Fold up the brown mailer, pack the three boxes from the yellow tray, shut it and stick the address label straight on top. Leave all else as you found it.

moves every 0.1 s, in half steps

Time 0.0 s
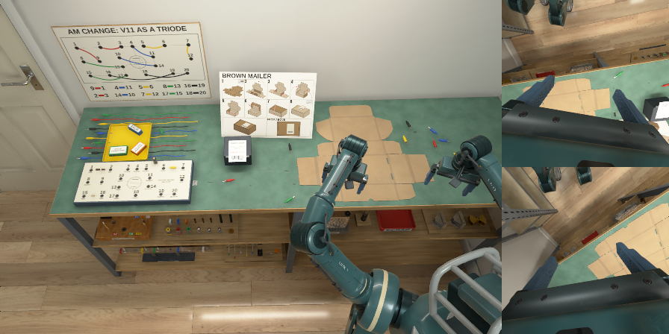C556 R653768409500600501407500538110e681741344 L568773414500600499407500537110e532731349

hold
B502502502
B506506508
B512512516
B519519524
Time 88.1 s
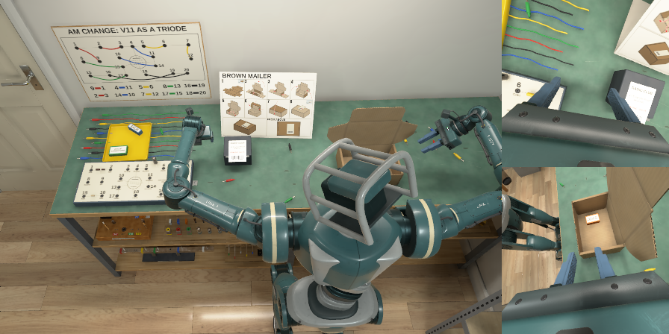C556 R652785465433574498498500600035e693751391 L437808493497593537600500508089e434752397

B500524500
B500527500
B500529500
B500531500
B500533501
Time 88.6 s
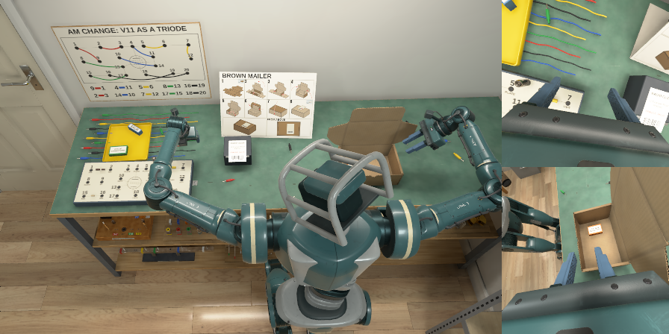C556 R637785465433574498498500600035e678751391 L422808492497593537600500508089e420752397

B499536501
B499537500
B500538500
B500539500
B500539500
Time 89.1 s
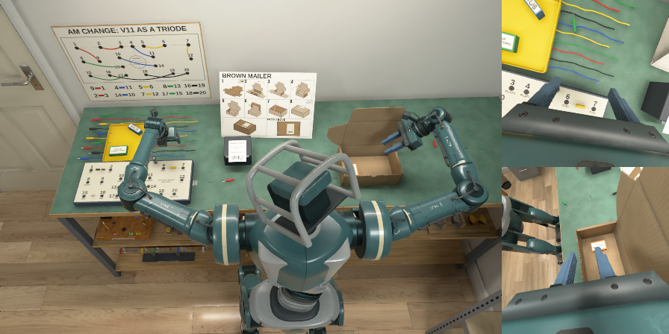C556 R617785464433574498498500600035e658751390 L402808492497593537600500508089e400752396

B500539500
B500540500
B500541500
B500541500
B500540501
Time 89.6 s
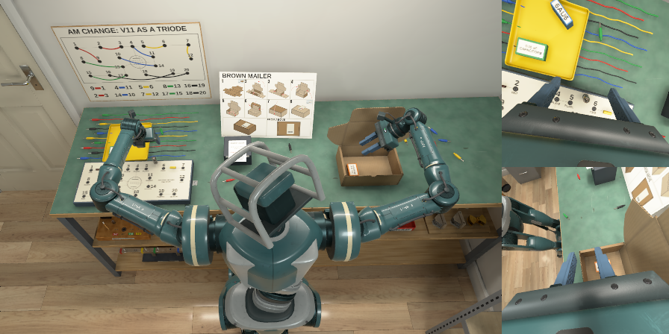C556 R595785463433574498498500600035e637751390 L380808491497593537600500508089e378752396

B500538501
B500537500
B500536500
B500534500
B499532500
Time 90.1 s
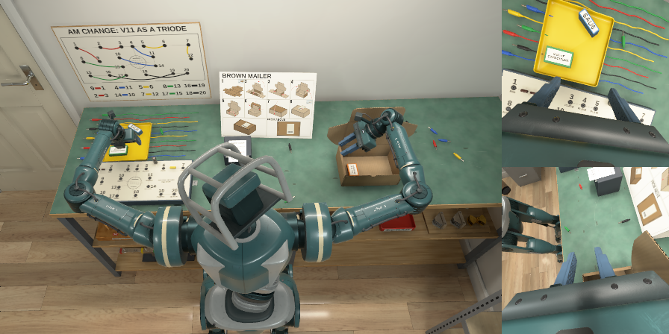C556 R576785463433574498497500600035e617751389 L361808490497593537600500508089e358752395

B499530500
B500529500
B500526500
B500523500
B500521500
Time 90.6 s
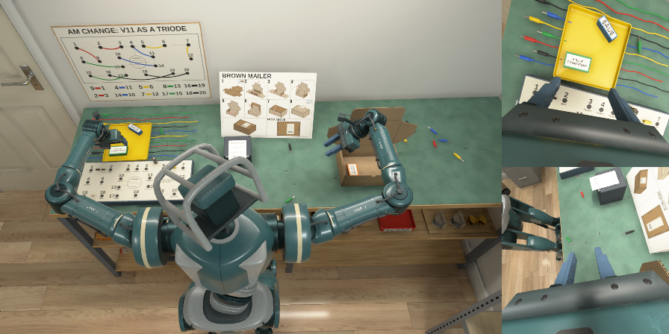C556 R562785463433574498497500600035e603751389 L347808490497593537600500508089e344752394

B500518500
B500515500
B500511500
B500508500
B500505500
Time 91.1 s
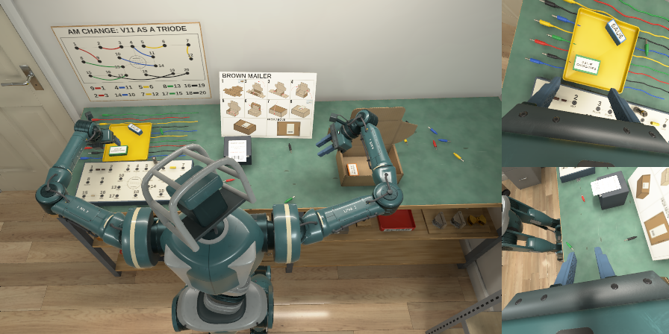C556 R556785462433574498497500600035e595751389 L340808490497593537600500508089e337752394

hold
hold
hold
L500536521500500500503
L501572540500502500505
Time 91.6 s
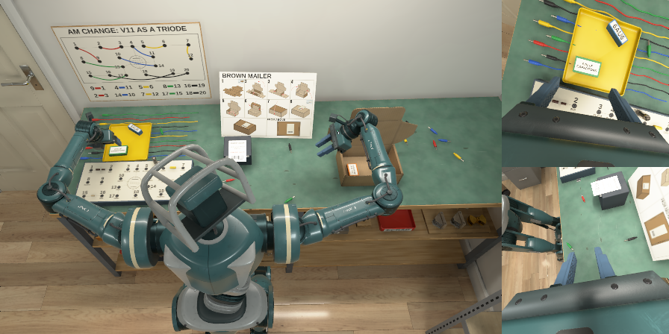C556 R556785462433574498497500600035e595751389 L340810491497593537600500508092e337753396

L503592549
L502586546
L500568535
L501554527
L500544523
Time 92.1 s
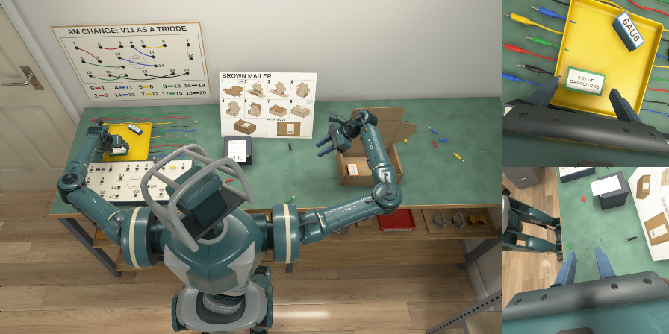C556 R555785462433574498497500600035e595751389 L341831502498593537600500507094e344761408

L499540518
L498534514501500502500
L499524510501500502481
L501512504
L500502500
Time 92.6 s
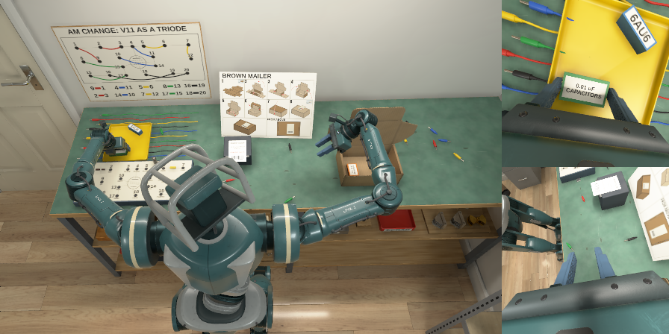C556 R555785462433574498497500600035e595751389 L340838505497593538600500507080e348765412

L498500499
hold
L500498500
L502490501500500500495
L504456499
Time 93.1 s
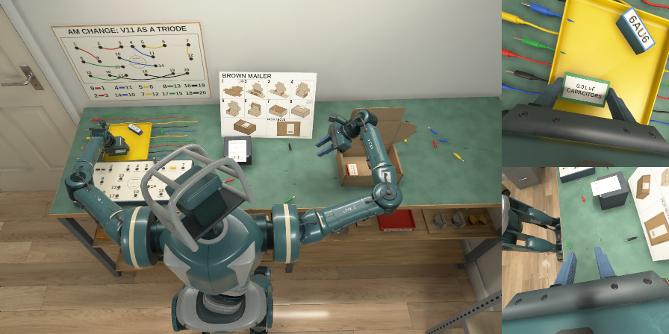C556 R555785462433574498497500600035e595751389 L340837505497593538600500507079e348764412

L509422496500502500500
L529402487498514499500
L553400480496524501500
L578414472493528502500e486456477
L595434464493526502500e490462485
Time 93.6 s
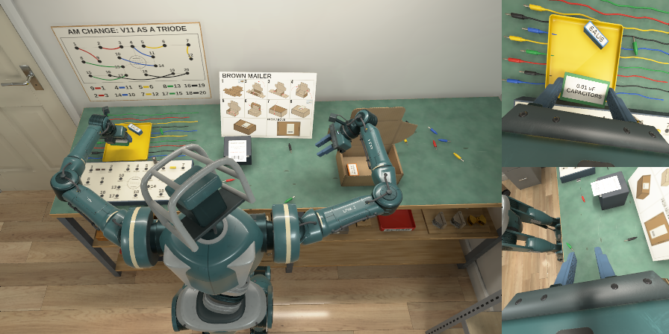C556 R555785462433574498497500600035e595751389 L351814501501593536600502493079e343754407

L603462460493534502500
L604486461491540502500
L611500460491542504500
L620502457493540504500
L623500453493536502500
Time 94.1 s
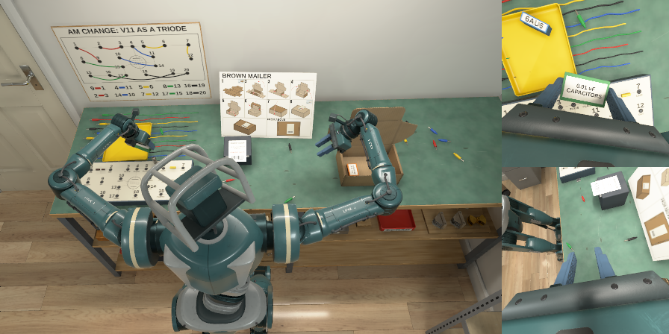C556 R555785462433574498497500600035e595751389 L382809489509596527591504458079e343750406

L621500453493536502500e517488521
L621500455493536502500e526486532
L621500455493536502500e533488538
L621502453493536502500
L619502454493534502500
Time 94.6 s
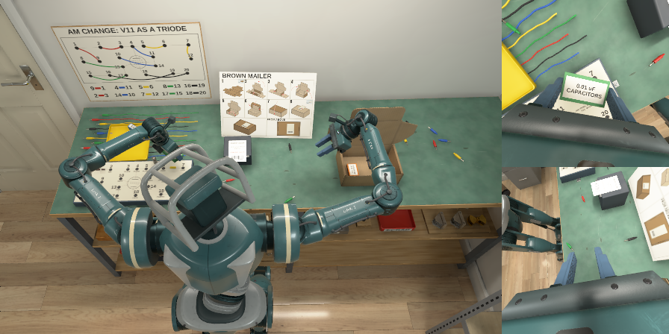C556 R555785462433574498497500600035e595750389 L411809478513597519574503433079e350748415

L621500455493534502500
L616500456493534502500
L596500462495528503500
L570500474496520501500
L537500487498512499500
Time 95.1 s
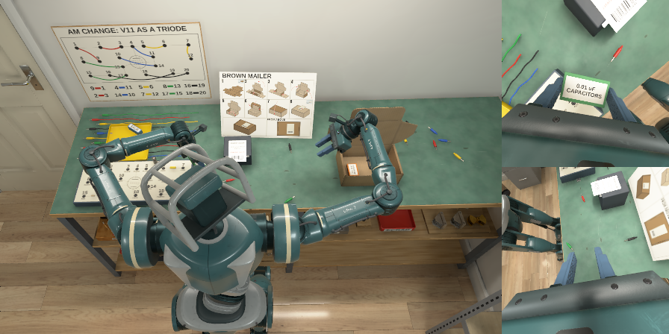C556 R555785462433574498497500600035e595750389 L439809467515598509553500415079e364747426

L512500495
L500500500500500500500e504492501
hold
hold
hold
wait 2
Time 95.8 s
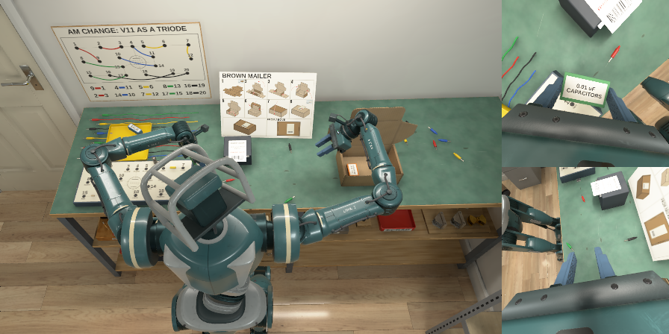C556 R555785462433574498497500600035e595750389 L439809467515598509552500415079e365746427

hold
L498500501
hold
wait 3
B500497500
B500494500
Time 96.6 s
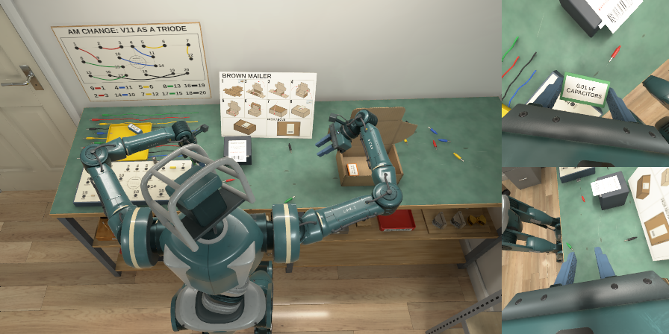C556 R556785462433574498497500600035e595750389 L439809467515598509552500415079e365746427

B500490500
B500487500
B500484500
B500481500
B500478500
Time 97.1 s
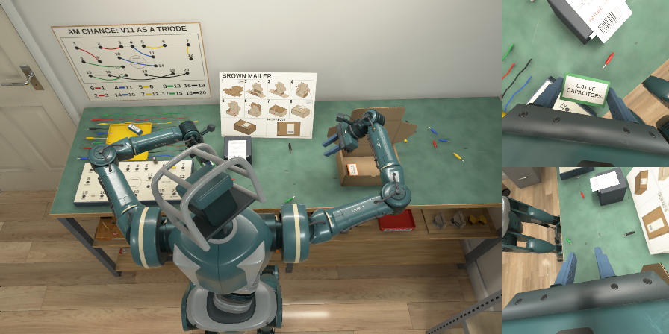C556 R563785463433574498497500600035e602750389 L446809467515598509552500415079e372746427

B500476500
B500473500
B499471500
B499469500
B500467500
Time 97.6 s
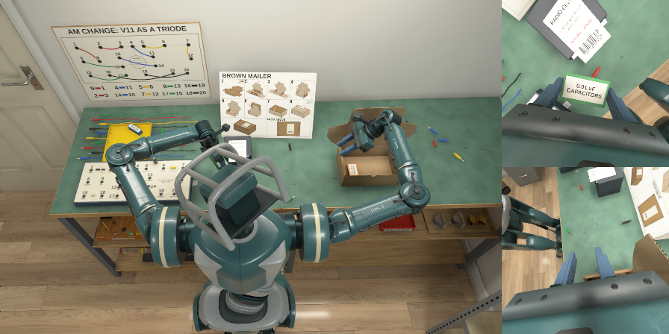C556 R578785463433574498497500600035e617750389 L461809467515598509552500415079e387746427

B500464500
B500463499
B500462499
L501500498 B500462500
B500461500
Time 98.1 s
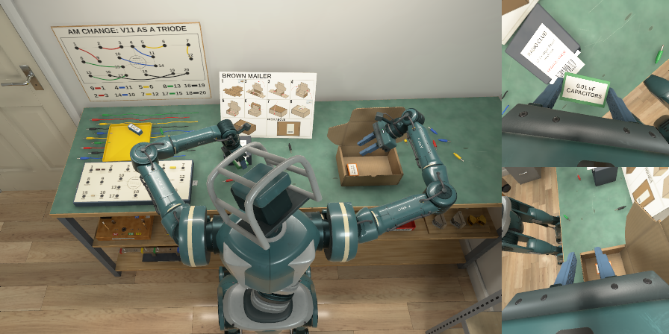C556 R596785463433574498498500600035e637750389 L479809468515598509552500414079e407746427

B499460500
B499459500
B500460500
B500460500
B500461500
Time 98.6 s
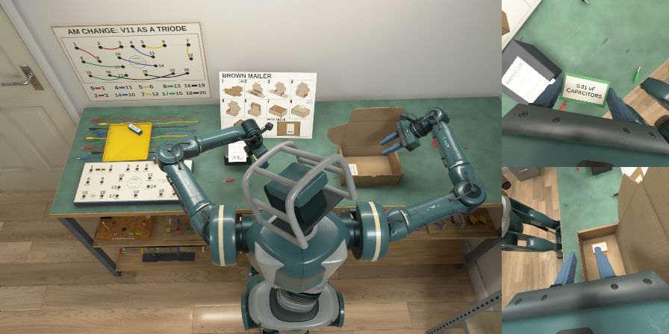C556 R617785463433574498498500600035e658750390 L501809468515598509552500414079e428746428

B500462500
B500463500
B499464500
B499466499
B500468499
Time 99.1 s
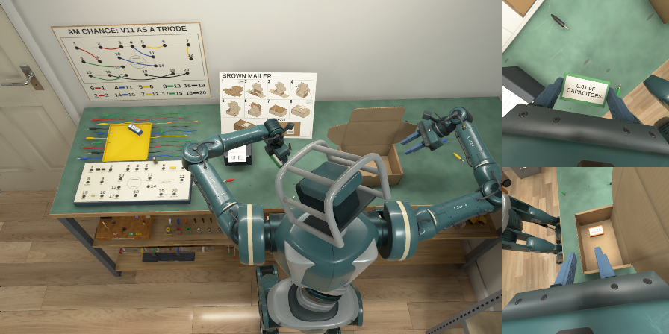C556 R637785464433574498498500600035e678750390 L521809468515598509552500414079e448746428

B500470500
B500473500
B500475500
B500478500
B500481500
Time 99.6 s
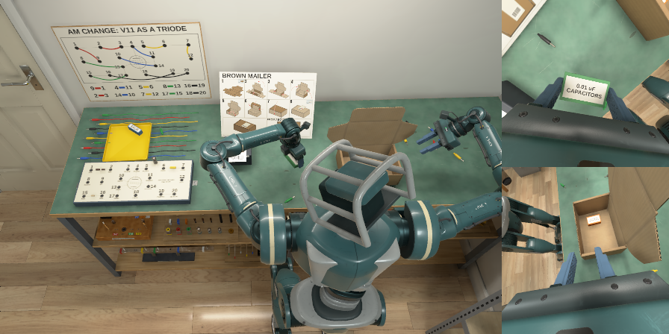C556 R653785464433574498498500600035e692750390 L537809469515598509552500414079e462746428

B500483500
B500486500
B500490500
B500493500
hold
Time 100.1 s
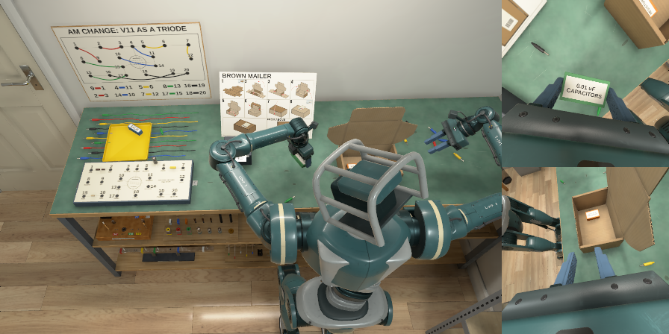C556 R660785464433574498498500600035e699750390 L543809469515598509552500414079e469746429

hold
hold
hold
hold
hold
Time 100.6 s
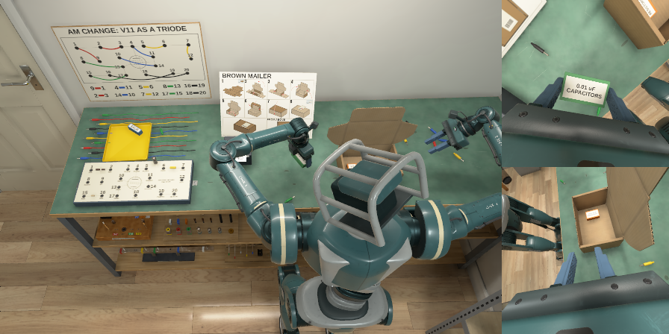C556 R660785464433574498498500600035e699750390 L543809469515598509552500414079e469746429

L548502501503524490500
L595506504505548483500
L621508505508556479500
L626508504508554477500
L629506505505544481500
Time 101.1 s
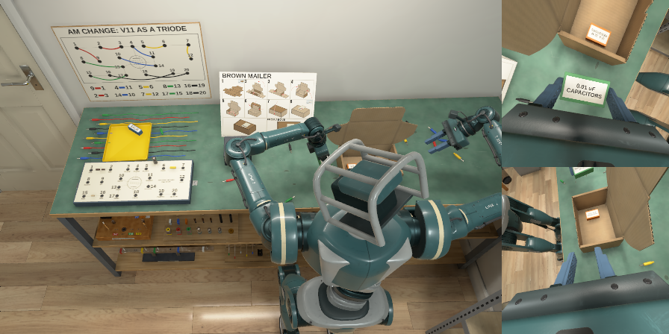C556 R660785464433574498498500600035e699750390 L570811470533594504513499401079e481752435

L635504507504532487500
L637502509
L634502511e626504519
L635508509501500498500e635504509
L626520508
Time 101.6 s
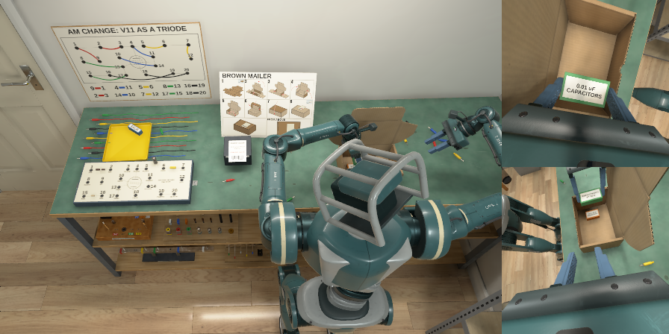C556 R660785464433574498498500600035e699750390 L605813472537593500502499400079e513756442

L593548507
L557574505
L524588505
L505586504502498501500
L499566502
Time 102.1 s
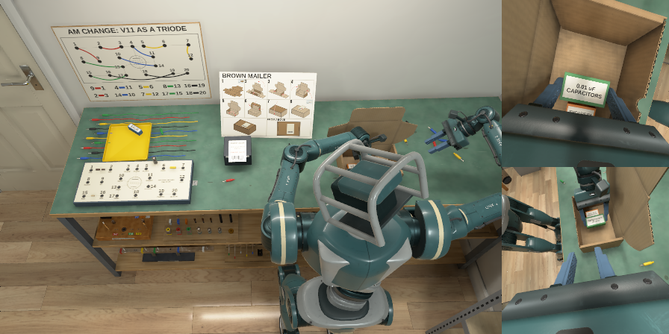C556 R660785464433574498498500600035e699751390 L616832473538593501502500400079e530767439

L498546501
L498528501
L500520500500500500514
L500510500
hold
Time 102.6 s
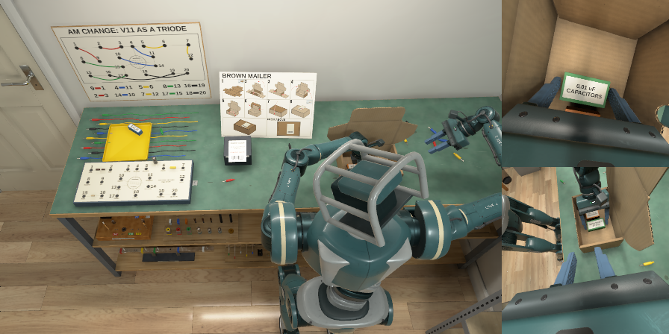C556 R660785464433574498498500600035e699751390 L616838473538593501502500400092e531771437

hold
hold
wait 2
L489448495
L474396491
L455376490
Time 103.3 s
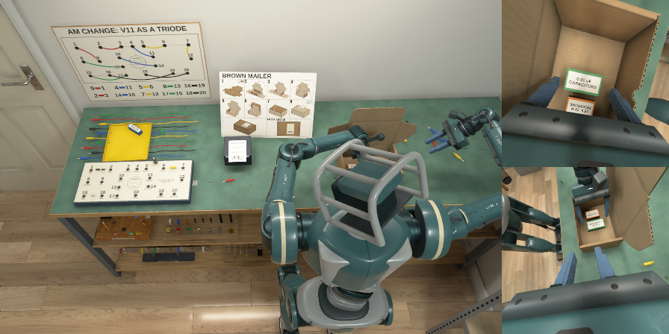C556 R660785464433574498498500600035e699751390 L612824472538593501503500400093e526765440

L439392487
L412426488
L385460489
L370484489
L367492492500496500500
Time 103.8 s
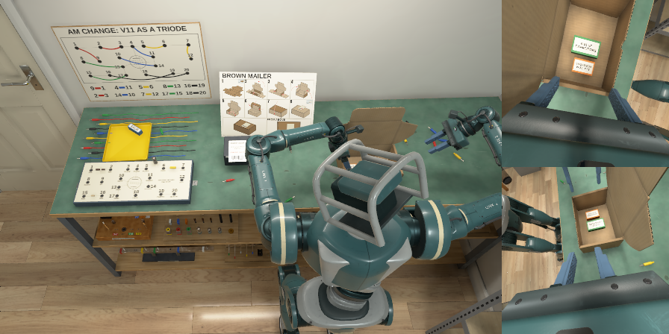C556 R660785464433574498498500600035e699751390 L589811469538593502503501400093e498755440

L373494495497474503500
L376494498495450509500e400466464
L377494501495436511500e415466462
L377494503495434511500e421472457
L382496500495432509500
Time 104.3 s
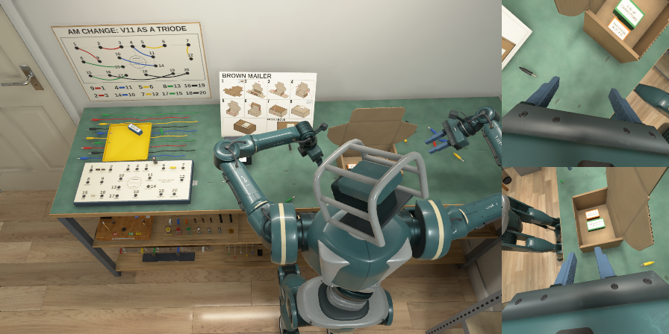C556 R660785464433574498498500600035e699750390 L553809469526595515550500413093e472749431

L390498494496432507500
L391498490497432503500
L382500486498432501500
L376500484500434500500
L372498483499434502500e432500423
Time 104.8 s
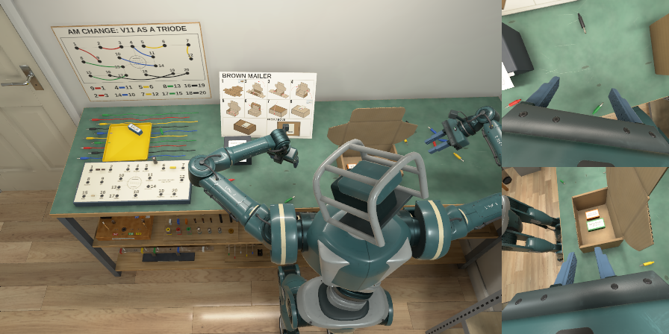C556 R660785464433574498498500600035e699751390 L522809465512596526591500458093e453747415

L370498482498434501500e441500421
L370500482498434499500e448504419
L370500482500436500500
L367498484499434502494
L370500482499434502500
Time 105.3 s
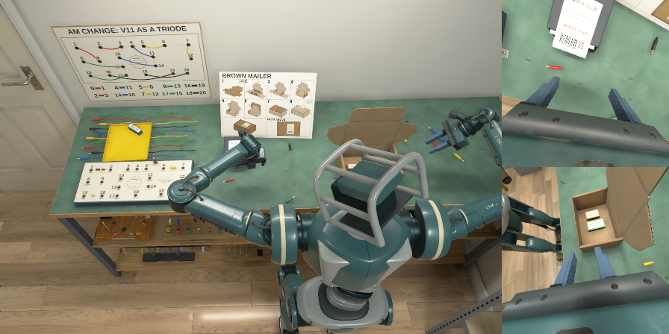C556 R660785464433574498498500600035e699751390 L487808461495596527598500518093e439749393

L370500482501436502484
L368500482503436505500
L370498482503436505473
L369498484503436505500
L367498484503436505469
